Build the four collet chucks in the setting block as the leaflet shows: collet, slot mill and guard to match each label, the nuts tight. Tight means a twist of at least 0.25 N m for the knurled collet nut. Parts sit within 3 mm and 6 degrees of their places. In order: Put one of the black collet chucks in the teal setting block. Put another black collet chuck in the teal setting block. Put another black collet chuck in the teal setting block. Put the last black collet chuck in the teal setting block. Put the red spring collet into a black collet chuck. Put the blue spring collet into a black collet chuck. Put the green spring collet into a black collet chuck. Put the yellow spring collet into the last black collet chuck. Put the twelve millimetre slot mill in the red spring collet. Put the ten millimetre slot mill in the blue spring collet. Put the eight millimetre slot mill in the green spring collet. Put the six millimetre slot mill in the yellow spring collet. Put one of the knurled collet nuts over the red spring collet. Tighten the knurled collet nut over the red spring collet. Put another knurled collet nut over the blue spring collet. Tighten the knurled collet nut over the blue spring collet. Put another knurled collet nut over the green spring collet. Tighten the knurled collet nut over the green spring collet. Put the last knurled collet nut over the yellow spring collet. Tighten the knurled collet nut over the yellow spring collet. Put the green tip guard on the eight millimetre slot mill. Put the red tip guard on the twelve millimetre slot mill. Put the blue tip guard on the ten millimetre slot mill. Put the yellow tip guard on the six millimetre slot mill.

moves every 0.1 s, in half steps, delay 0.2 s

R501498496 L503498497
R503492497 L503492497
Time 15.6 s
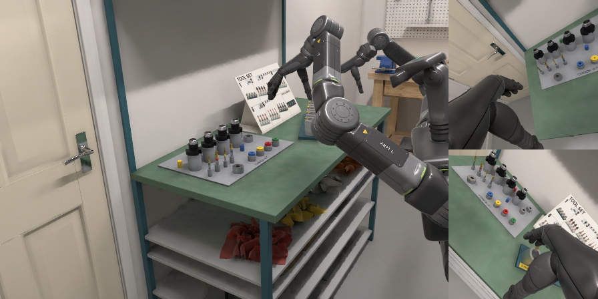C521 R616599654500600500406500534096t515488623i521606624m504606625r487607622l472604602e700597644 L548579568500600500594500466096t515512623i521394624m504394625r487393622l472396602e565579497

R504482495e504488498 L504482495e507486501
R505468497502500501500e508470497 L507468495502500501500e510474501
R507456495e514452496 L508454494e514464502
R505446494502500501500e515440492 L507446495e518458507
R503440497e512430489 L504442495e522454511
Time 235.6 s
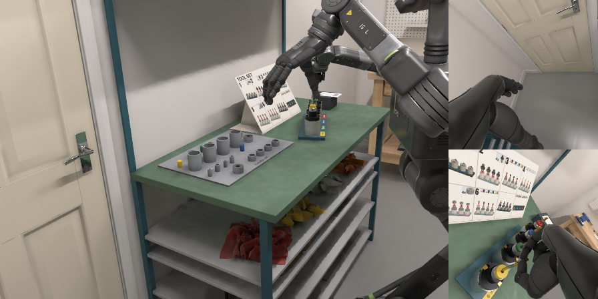C521 R594609702502600509495491599000t518536606i520552608m506545563r490543556l478542551e669584683 L537559488500600500599500513096t515512623i521394624m504394625r487393622l472396602e591550430

hold
R497498498
R495498496
hold
hold
R500498497
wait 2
R501498498e501510498
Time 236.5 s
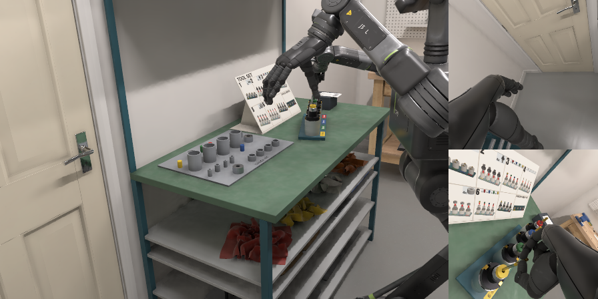C521 R593609701502600510495491599000t518536606i520552608m506545563r490543556l478542551e669584683 L537559488500600500599500513096t515512623i521394624m504394625r487393622l472396602e591550430

R506498499
R504500498
R503504500
R498506499
R498506499e507490500
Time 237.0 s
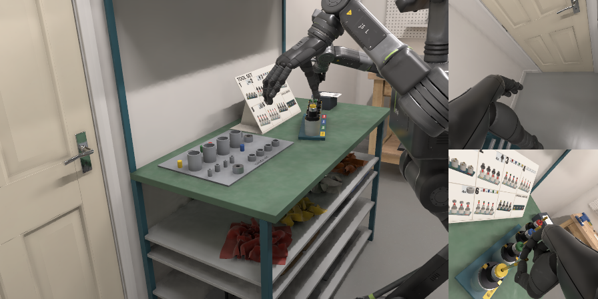C521 R594609701502600509495491599000t518536606i520552608m506545563r490543556l478542551e669586683 L537559488500600500599500513096t515512623i521394624m504394625r487393622l472396602e591550429

R498508499
R498506499
R498504499
hold
hold
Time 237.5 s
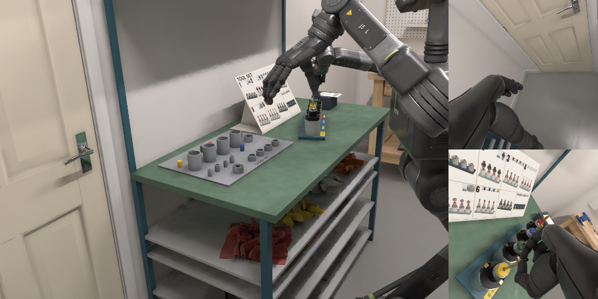C521 R594611702502600509495491599000t518536606i520552608m506545563r490543556l478542551e670584683 L537559488500600500599500513096t515512623i521394624m504394625r487393622l472396602e591550430

hold
R497512498
R497526498
R495536496
R495534496
R495526496
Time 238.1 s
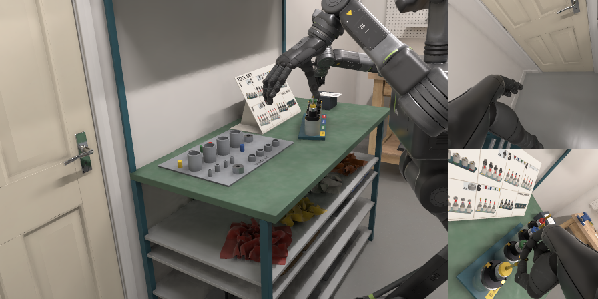C521 R594614701502600510495491599000t518536606i520552608m506545563r490543556l478542551e671584683 L537559488500600500599500513096t515512623i521394624m504394625r487393622l472396602e591550430

R498516496
R500508497
hold
R498500499
hold
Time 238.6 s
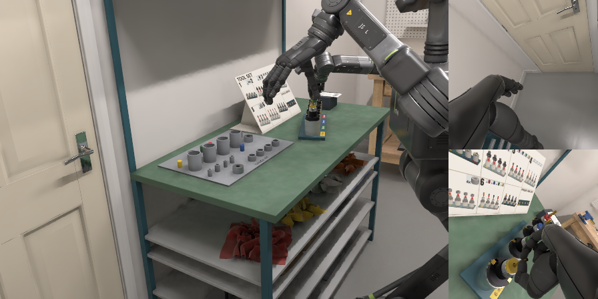C521 R593620701502600510495491599000t518536606i520552608m506545563r490543556l478542551e671584683 L537559488500600500599500513096t515512623i521394624m504394625r487393622l472396602e591550430

hold
R498486499
R498472499
R498464499502500497500
R498462496505500494500
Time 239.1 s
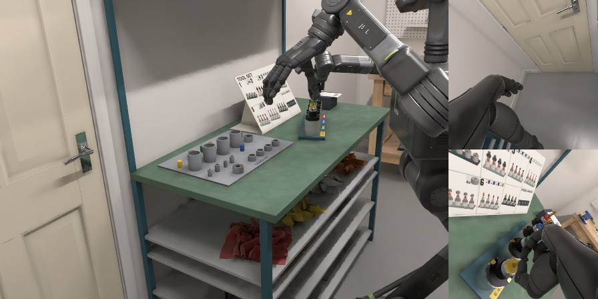C521 R593619701502600509495491599000t518536606i520552608m506545563r490543556l478542551e671584683 L537559488500600500599500513096t515512623i521394624m504394625r487393622l472396602e591550430

R498462496510500490500
R495464496512500487500
R498472499510500490500
R499480502508502493500
hold
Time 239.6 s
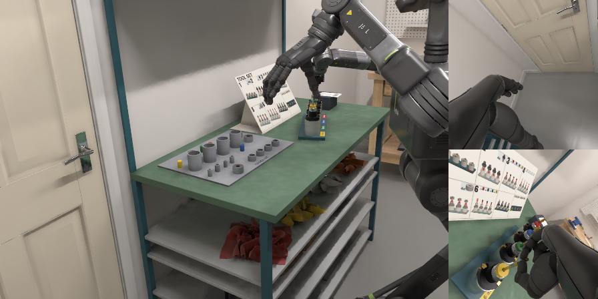C521 R593610701510598517494484599000t518536606i520552608m506545563r490543556l478542551e666581684 L537559488500600500599500513096t515512623i521394624m504394625r487393622l472396602e591550429

R500496500501500498500
hold
hold
hold
R498498493
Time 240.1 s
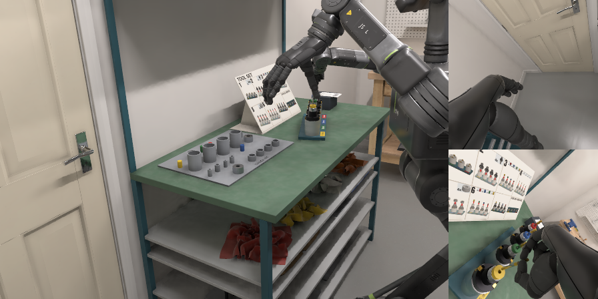C521 R593609702511598518494483598000t518536606i520552608m506545563r490543556l478542551e665580684 L537559488500600500599500513096t515512623i521394624m504394625r487393622l472396602e591550430

R497498488
R497502488
R498504493
R498506499
R500506500
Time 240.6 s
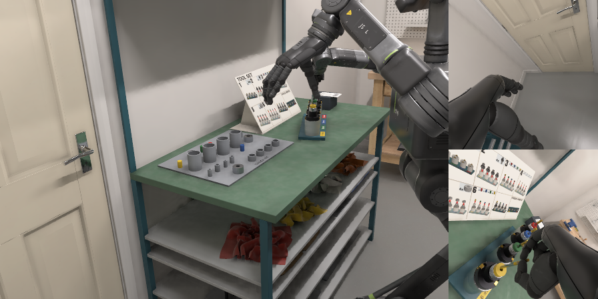C521 R593609700511598518494483598000t518536606i520552608m506545563r490543556l478542551e665580685 L537559488500600500599500513096t515512623i521394624m504394625r487393622l472396602e591550430

R500506500
R500506497
hold
R498504499
hold
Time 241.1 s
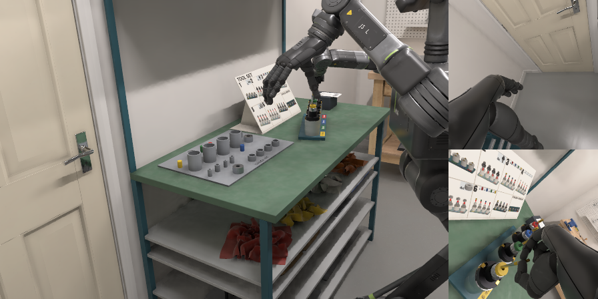C521 R593611700511598518494482598000t518536606i520552608m506545563r490543556l478542551e665580684 L537559488500600500599500513096t515512623i521394624m504394625r487393622l472396602e591550430

hold
Rt502504499
R500506500t501503499i500497498m500500501r500500501e501508498
R500518503t501502499m500499503r500499502l501499502e504512498
R499528504t500503499m500499504r500499503
